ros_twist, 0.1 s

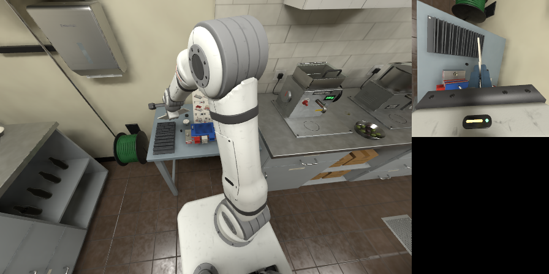R 611 194 1124, 57 23 -79, 79 13 61, 3. Base. Camera -2 132 1620, 62 -15 -77, -23 -97 0

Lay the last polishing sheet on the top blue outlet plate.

twist: {linear: {x: -0.071, y: -0.120, z: -0.075}, angular: {x: -0.37, y: -0.79, z: 0.44}}
gripper: {position: 0.000}
cmd_vel: {linear: {x: 0.000, y: 0.000}, angular: {z: 0.00}}
